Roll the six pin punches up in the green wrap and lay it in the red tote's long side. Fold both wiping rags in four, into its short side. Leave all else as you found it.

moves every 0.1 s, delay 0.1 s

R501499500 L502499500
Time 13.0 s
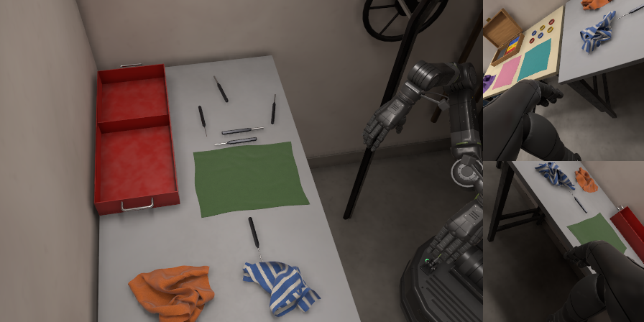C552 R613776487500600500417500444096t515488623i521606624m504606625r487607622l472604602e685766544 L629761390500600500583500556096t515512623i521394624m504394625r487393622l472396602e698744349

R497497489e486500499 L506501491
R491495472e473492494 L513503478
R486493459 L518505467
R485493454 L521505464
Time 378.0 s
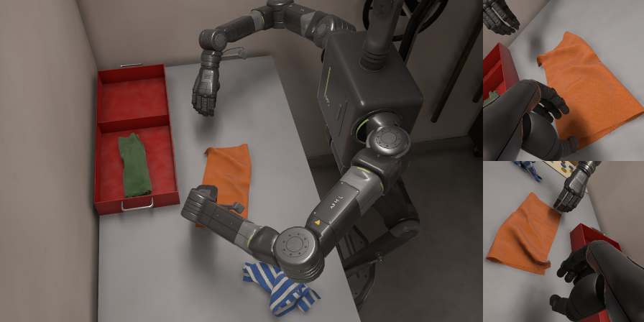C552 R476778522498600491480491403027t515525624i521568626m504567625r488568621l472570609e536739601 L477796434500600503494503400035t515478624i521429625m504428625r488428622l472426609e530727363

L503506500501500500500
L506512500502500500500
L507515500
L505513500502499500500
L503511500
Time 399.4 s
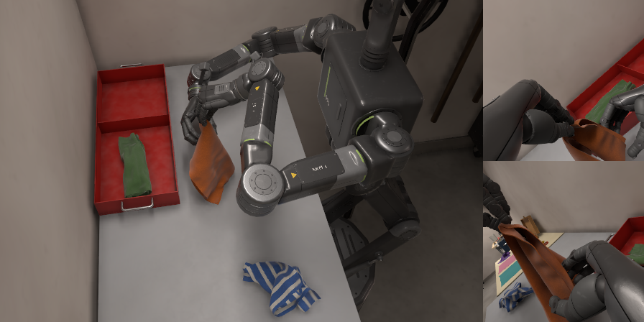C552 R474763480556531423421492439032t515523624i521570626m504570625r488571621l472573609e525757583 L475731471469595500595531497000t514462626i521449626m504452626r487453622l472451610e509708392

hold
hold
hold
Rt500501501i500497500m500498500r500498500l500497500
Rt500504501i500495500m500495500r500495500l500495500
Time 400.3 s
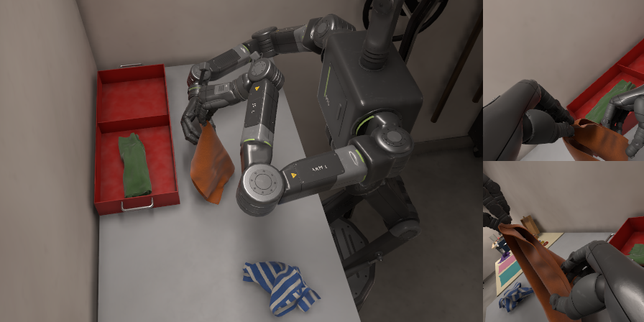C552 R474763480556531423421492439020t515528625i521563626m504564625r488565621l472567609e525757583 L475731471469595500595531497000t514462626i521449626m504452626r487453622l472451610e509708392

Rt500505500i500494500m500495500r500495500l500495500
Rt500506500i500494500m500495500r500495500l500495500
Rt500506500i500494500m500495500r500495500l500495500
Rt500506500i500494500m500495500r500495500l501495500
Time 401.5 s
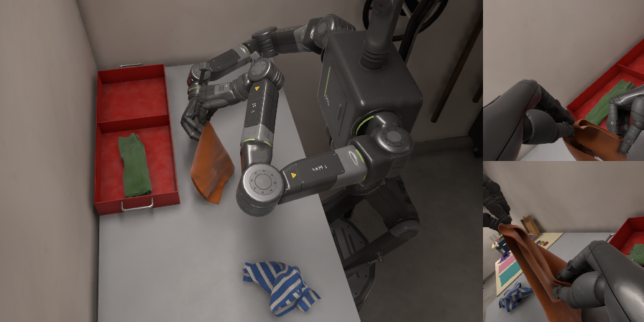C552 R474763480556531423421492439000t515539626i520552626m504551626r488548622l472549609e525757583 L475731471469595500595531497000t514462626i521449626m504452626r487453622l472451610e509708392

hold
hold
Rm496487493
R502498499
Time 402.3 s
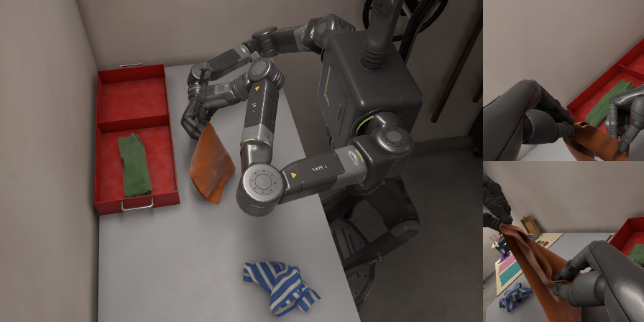C552 R474763480556531423421492439000t516541625i523553626m508552626r488547622l472549609e525757583 L475731470469595500595531497000t514462626i521449626m504452626r487453622l472451610e509708392

hold
hold
hold
hold
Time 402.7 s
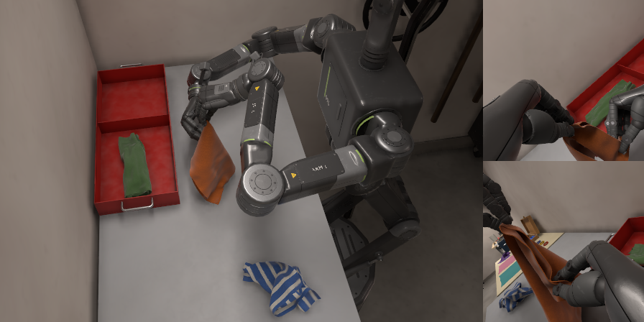C552 R474763480556531423421492439000t516541625i523553626m508552626r488547622l472549609e525757583 L475731471469595500595531497000t514462626i521449626m504452626r487453622l472451610e509708392

hold
hold
hold
R499488504504502506500 L499494499501503501500
R496478509507505512500 L497488499501506503500
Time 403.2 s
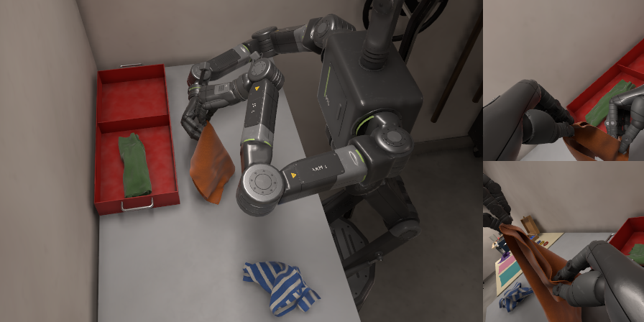C552 R474762481555533423421491439000t516541625i523553626m508552626r488547622l472549609e525756584 L475731471469595501595531496000t514462626i521449626m504452626r487453622l472451610e510708391

R494471513508507515500 L496485499501508504500
R495473513508507515500 L497486500500508503500
R494472513508507515500 L496486500500508503500
R494473513508507514500e501485509 L495486499500507503500e505494490
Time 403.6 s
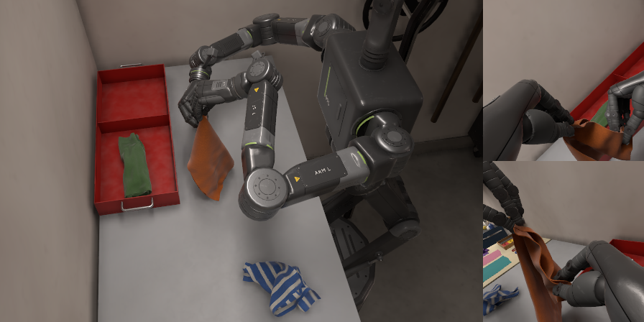C552 R471752486538552424418481446000t516541625i523553626m508552626r488547622l472549609e525746591 L473725471465594505592535486000t515462626i521449626m504452626r487453622l472451610e511707387

R495473512508508513500e502472516 L495487498501507504500
R496474510508509513500e502466517 L496487498501508504500
R496473510509509513500 L496488499501508503500
R496475509509509512500 L496489499501507503500
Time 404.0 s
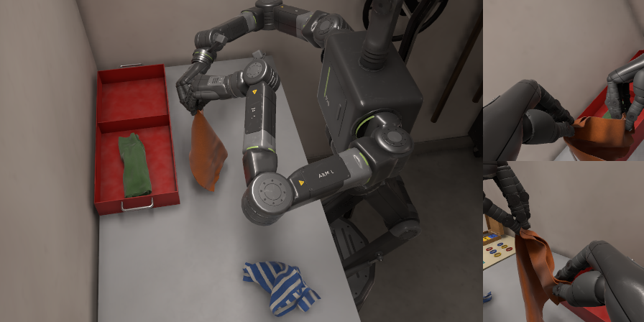C552 R468742491519566428417472452000t516541625i523553626m508552626r488547622l472549609e526735597 L470720471462592510589540477000t515461626i521449626m504452626r487453622l472451610e513705383

R496476509509510512500 L496490499502507503500
R496475509508511512500 L496490499502508504500
R496475508508510512500 L496490499501508504500
R496475508508510511500 L496489498501507504500
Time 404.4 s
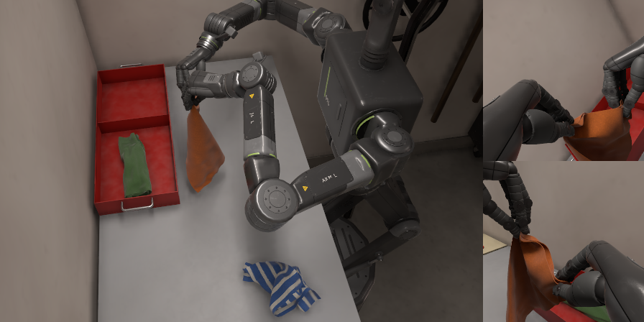C552 R465733496497576435416463461000t516541625i523553626m508552626r488547622l472549609e527728600 L468717472459590516584544468000t515461626i521449626m504452626r487453622l472451610e515706380

R497475506509511511500 L497489499501507503500
R497475505509512511500 L497490499502507503500
R497476503510512510500 L497491499502507504500
R498477503510512509500 L497491498502507504500
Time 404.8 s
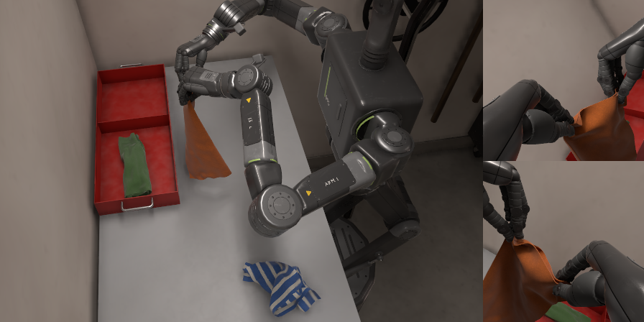C552 R462724499476582448416456469000t516541625i523553626m508552626r488547622l472549609e524725598 L466713472456587522578549461000t515461626i521448626m504452626r487453622l472451610e517707377

R498477502510512509500 L497491498502507504500
R498477501509512509500 L497492498502507503500
R498477501509513509500 L497492499502507503500
R498477501510513509500 L497491499502506504500
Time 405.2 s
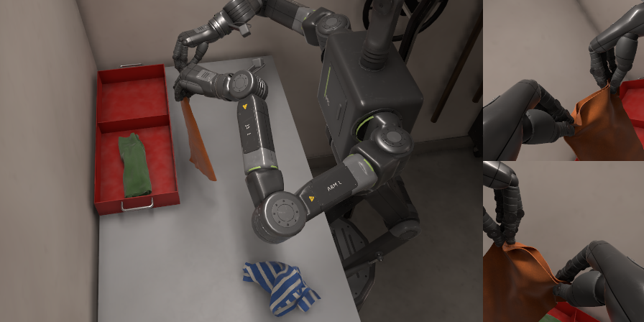C552 R460715501459584464417449477000t516541625i523553626m508552626r488547622l472549609e516722593 L464710472455585528572553455000t515461626i521448626m504452626r487453622l472451610e519709374

R498477501510513509500 L497491499502506504500
R498478500509512509500 L497492499502506503500
R499486500506507505500 L499495499502504502500
R501494500503503502500 L501497499
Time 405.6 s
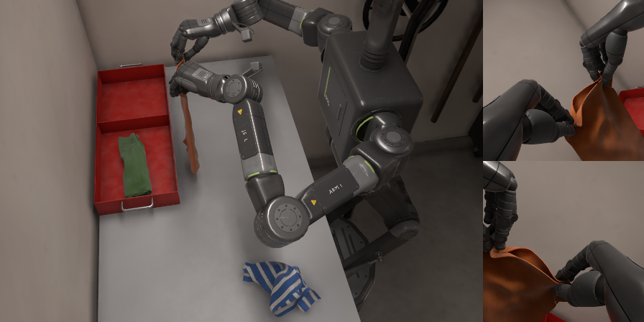C552 R458707502446582481420443484000t516541625i523553626m508552626r488547622l472549609e508718586 L462707472454582534566557451000t515461626i521448626m504452626r487453622l472451610e520710372

hold
R502499500
hold
hold
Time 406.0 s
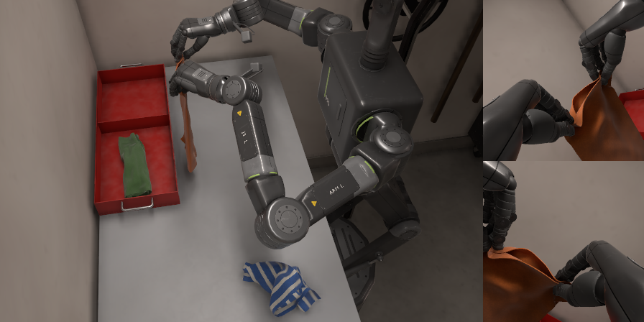C552 R458707502445582482420443484000t516541625i523553626m508552626r488547622l472549609e508717585 L463707472454582534566558451000t515461626i521448626m504452626r487453622l472451610e520710372

hold
hold
hold
hold
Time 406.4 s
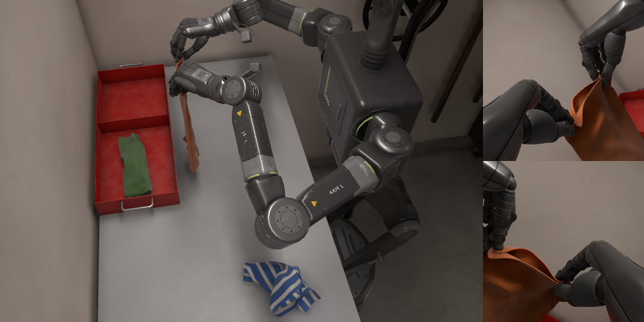C552 R458707502445582482420443484000t516541625i523553626m508552626r488547622l472549609e508717585 L463707472454582534566558452000t515461626i521448626m504452626r487453622l472451610e520710372

hold
hold
R501499499
hold
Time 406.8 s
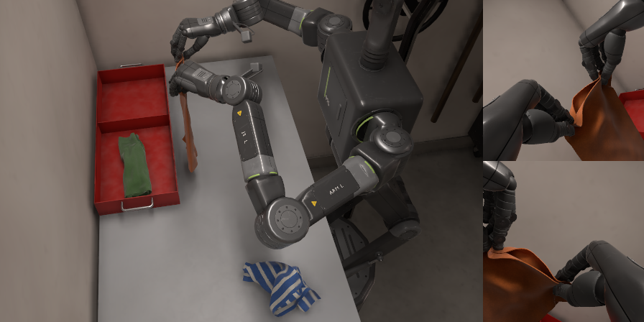C552 R458707502445582482420443484000t516541625i523553626m508552626r488547622l472549609e508717585 L463707472454582534566558452000t515461626i521448626m504452626r487453622l472451610e520710372

hold
hold
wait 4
Re497510496
Re493521488
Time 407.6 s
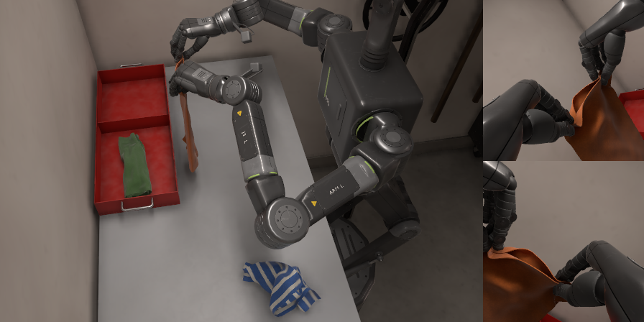C552 R458707502445582482420443484000t516541625i523553626m508552626r488547622l472549609e507718585 L463707472454582534566558452000t515461626i521448626m504452626r487453622l472451610e520710372

Re490531481
Re490533477
Re490533473
Re491532472
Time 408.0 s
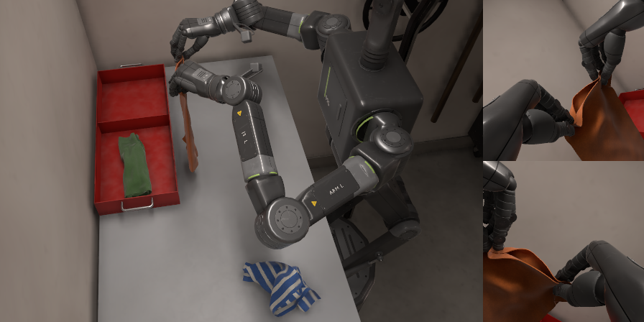C552 R458707502446582482420443484000t516541625i523553626m508552626r488547622l472549609e503731576 L462707472454582534566557452000t515461626i521448626m504452626r487453622l472451610e520710372

Re492531469
Re495523475
hold
hold
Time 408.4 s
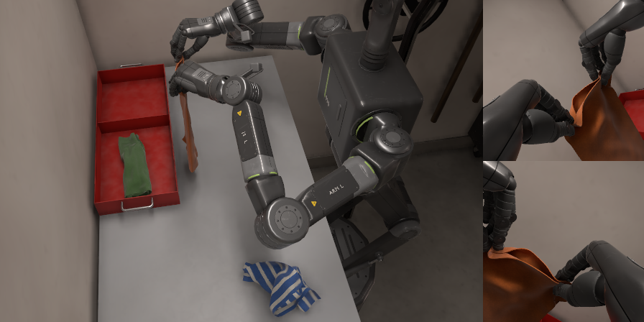C552 R458707502446582482420443484000t516541625i523553626m508552626r488547622l472549609e501740567 L463707472454582534566558452000t515461626i521448626m504452626r487453622l472451610e520710372

hold
hold
hold
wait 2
R487498498499499502500 L489498498500498502500
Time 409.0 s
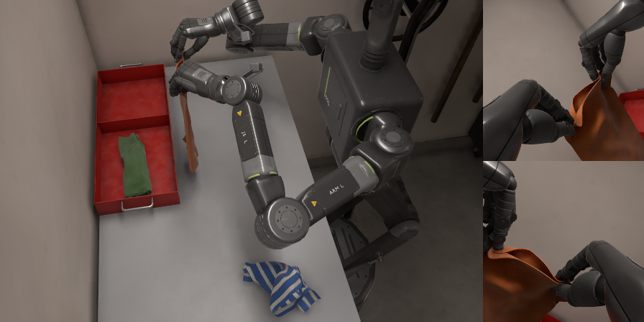C552 R458707502445582482420443484000t516541625i523553626m508552626r488547622l472549609e501740567 L463707472454582534566558452000t515461626i521448626m504452626r487453622l472451610e520710372

R472497496499498504500 L477498497501496503500
R463498495499498505500 L470498496502495504500e495505506
R463498494500497505500 L469498496502495505500e495504507
R463498494500497505500 L469497496502495505500e494505508
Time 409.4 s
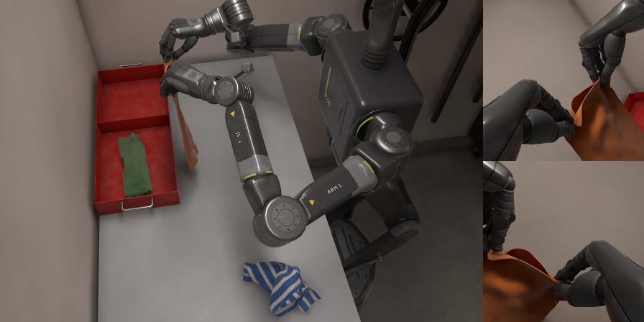C552 R447706501442579480423439482000t516541625i523553626m508552626r488547622l472549609e501742566 L453706471449579533566561456000t515461626i521448626m504452626r487453622l472451610e518712375

R464496494499497505500 L471496496503495505500e494505509
R465497494499498505500 L471498496503495504500
R465496494499498506500 L470496496502494505500
R464498494499498506500 L470498496502494505500
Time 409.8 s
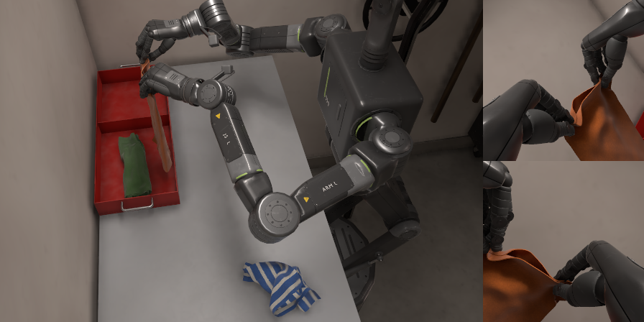C552 R431705499438575478427434480000t516541625i523553626m508552626r488547622l472549609e501742564 L440705470442575532565566463000t515461626i521448626m504452626r487453622l472451610e515714379

R463497494499497506500 L470497496502495505500
R464497494499497506500 L470497496502495504500
R464497494499497506500 L470497496502495505500
R464497494499498505500 L471497496503494505500
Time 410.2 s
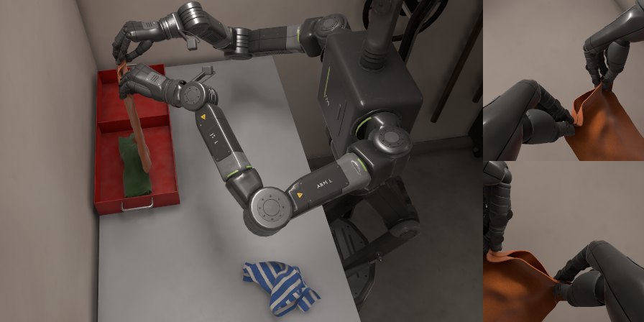C552 R416705497434571475433429477000t516541625i523553626m508552626r488547622l472549609e498742560 L426705469436571529564571469000t515461626i522448626m504452626r487453622l472451610e512716385

R464496494499498505500 L471497496503494505500
R465497493499498505500 L471497496502495504500e493502516
R467496494499498506500 L472497496502495504500e493501517
R479497496 L483497497e495500512
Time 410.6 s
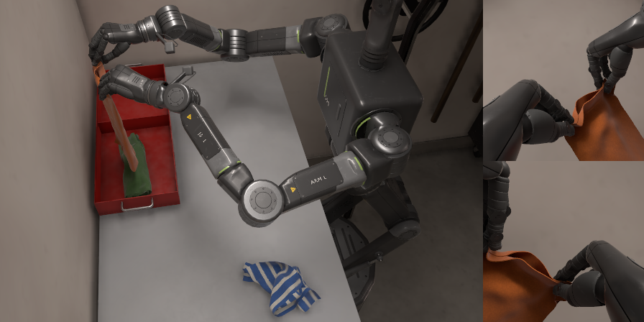C552 R400704495431566472438425476000t516541625i523553626m508552626r488547622l472549609e495738554 L414704468430566527562575476000t515461626i522448626m504452626r487453622l472451610e509717392

Le498500505
L502498499i496528486
L503498499500500501500
hold
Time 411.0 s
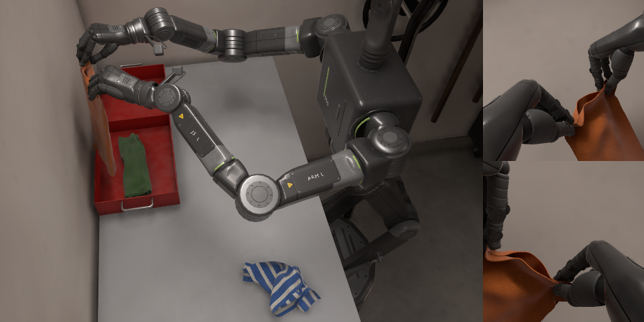C552 R396703494429564471440423476000t516541625i523553626m508552626r488547622l472549609e495738553 L410703467428565526561576478000t515461626i522448626m504452626r487453622l472451610e509717393

hold
hold
hold
hold
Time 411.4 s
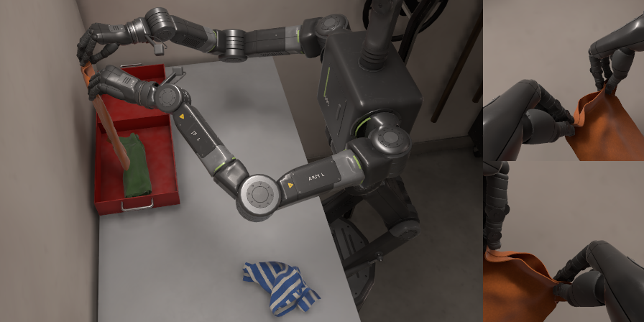C552 R396704494429564471440423476000t516541625i523553626m508552626r488547622l472549609e495738553 L410704467428564526560577478000t516461626i522448626m504452626r487453622l472451610e509717393

hold
hold
hold
hold
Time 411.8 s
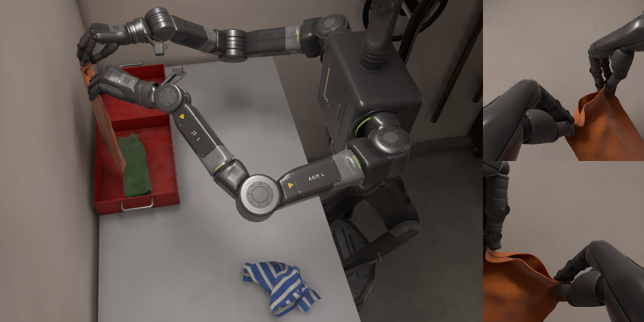C552 R396703494429564471440423476000t516541625i523553626m508552626r488547622l472549609e495738553 L410704467428564526560577478000t516461626i522448626m504452626r487453622l472451610e509717393

hold
hold
hold
hold
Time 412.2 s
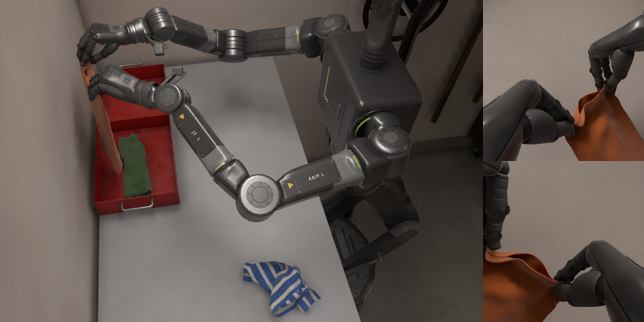C552 R396704494429564471440423476000t516541625i523553626m508552626r488547622l472549609e495738553 L410704467428564526560577478000t516461626i522448626m504452626r487453622l472451610e509717393

hold
hold
hold
hold
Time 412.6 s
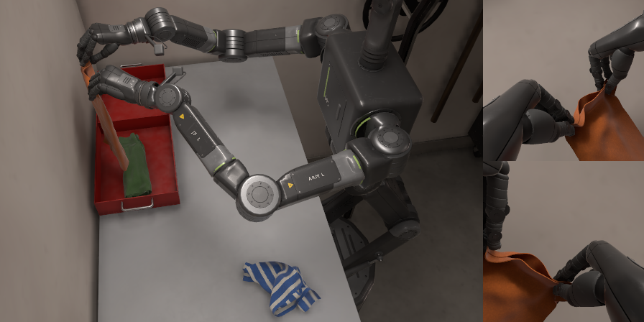C552 R396703494429564471440423476000t516541625i523553626m508552626r488547622l472549609e495738553 L410704467428564526560577478000t516461626i522448626m504452626r487453622l472451610e509717393

hold
hold
hold
hold
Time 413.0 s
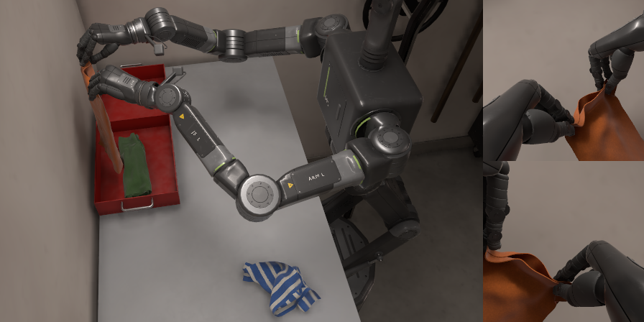C552 R396703494429564471440423476000t516541625i523553626m508552626r488547622l472549609e495738553 L410704467428564526560577478000t516461626i522448626m504452626r487453622l472451610e509717393

B500499497
B501494485
B502487467
B503480450
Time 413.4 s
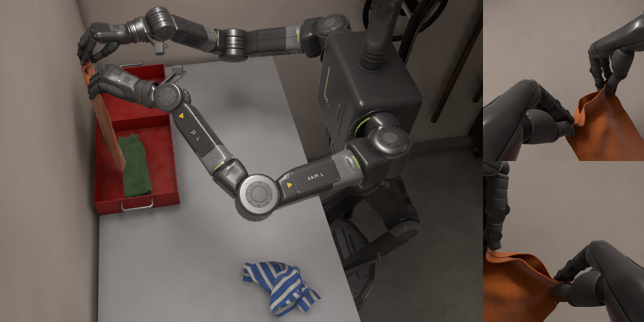C552 R397703499428564474440423477000t516541625i523553626m508552626r488547622l472549609e497738559 L410703472429564528560577477000t516461626i522448626m504452626r487453622l472451610e505717398

B504475438
B504473433
R501499502500499500500 B504473434
B503476440
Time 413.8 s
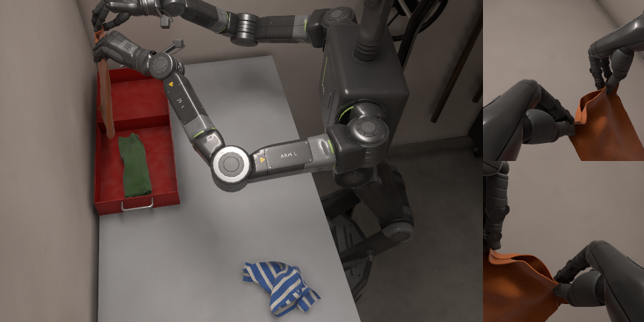C552 R400704544425564486437424489000t516541625i523553626m508552626r488547622l472549609e511738584 L409704514435564540555576466000t516461626i522448626m504453626r487453622l472451610e489717424

B503481450
B502488468
B501494486
hold
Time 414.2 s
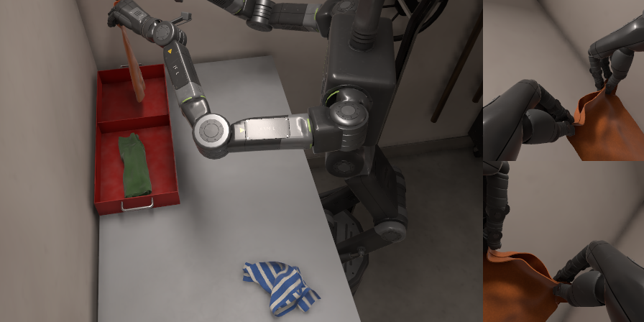C552 R409703573424564495436423496000t516541625i523553626m508552626r488547622l472549609e521737596 L413703543440564548550577459000t516461626i522448626m504453626r487453622l472451610e482717439

hold
hold
R502499502
hold
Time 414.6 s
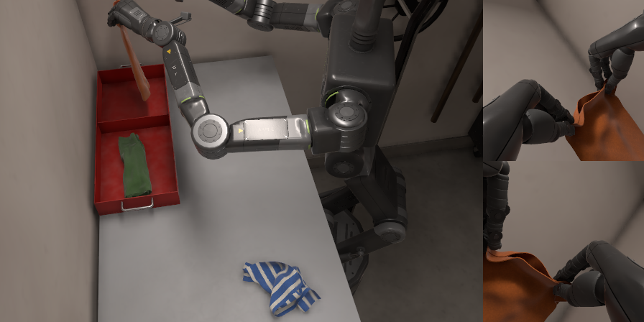C552 R408703571424564496436424496000t516541625i523553626m508552626r488547622l472549609e521737596 L413704541440564548550577460000t516461626i522448626m504453626r487453622l472451610e482717439

hold
hold
hold
hold
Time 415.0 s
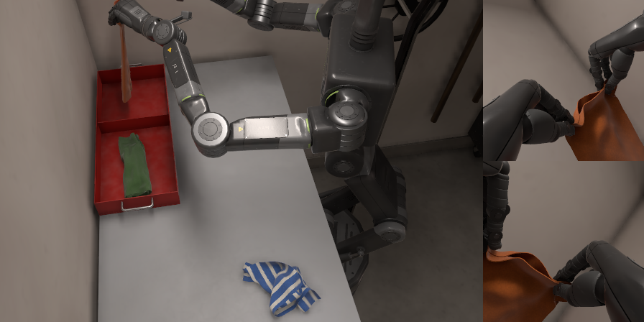C552 R409704572424564495436424496000t516541625i523553626m508552626r488547622l472549609e521738596 L413704542440564548550577460000t516461626i522448626m504453626r487453622l472451610e482717439

hold
hold
hold
hold
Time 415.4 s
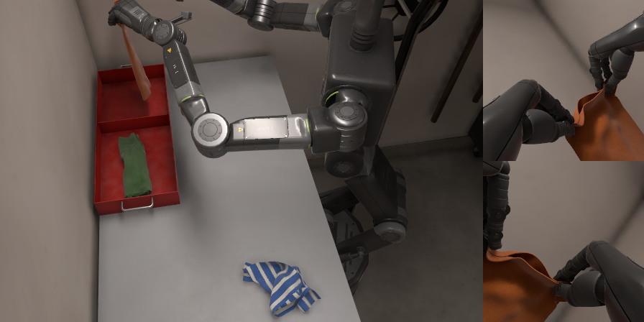C552 R409704572424564496436424496000t516541625i523553626m508552626r488547622l472549609e521738596 L413704542440564548550577460000t516461626i522448626m504453626r487453622l472451610e482717439

hold
hold
hold
hold
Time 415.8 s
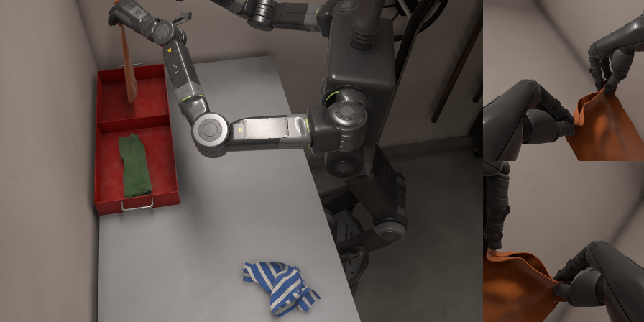C552 R409704572424564495436424496000t516541625i523553626m508552626r488547622l472549609e521738596 L413704542440564548550577460000t516461626i522448626m504453626r487453622l472451610e482717439

hold
hold
hold
hold
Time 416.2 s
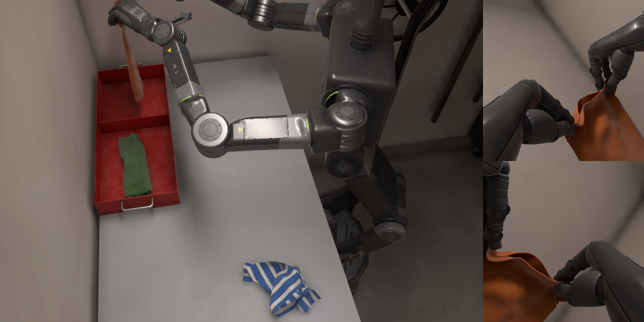C552 R409704572424564495436424496000t516541625i523553626m508552626r488547622l472549609e521738596 L413704542440564548550577460000t516461626i522448626m504453626r487453622l472451610e482717439

hold
hold
hold
hold
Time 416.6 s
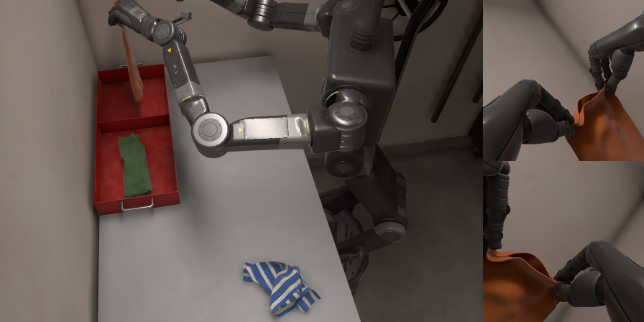C552 R409704572424564495436424496000t516541625i523553626m508552626r488547622l472549609e521738596 L413704542440564548550577460000t516461626i522448626m504453626r487453622l472451610e482717439

hold
hold
hold
hold
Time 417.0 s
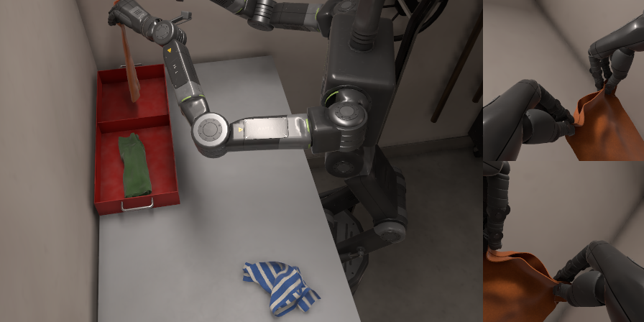C552 R409704572424564495436424496000t516541625i523553626m508552626r488547622l472549609e521738596 L413704542440564548550577460000t516461626i522448626m504453626r487453622l472451610e482717439

hold
hold
hold
R501499499 L501500499
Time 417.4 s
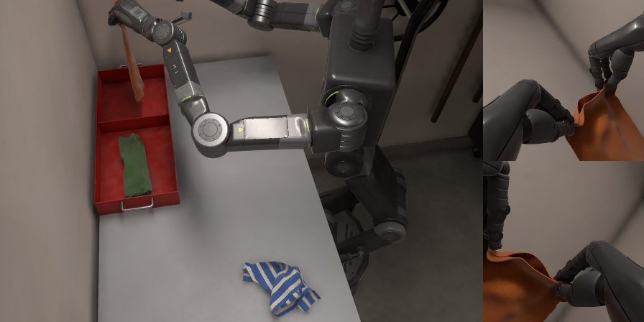C552 R409704572424564495436424496000t516541625i523553626m508552626r488547622l472549609e521738596 L413704542440564548550577460000t516461626i522448626m504453626r487453622l472451610e482717439

R501505499e498509496 L501505499e501520508
R501514499e496521492 L501514499e501541514
R500524499e495531491 L501524499e502554517
R500527499e496533492 L500527499e503555518
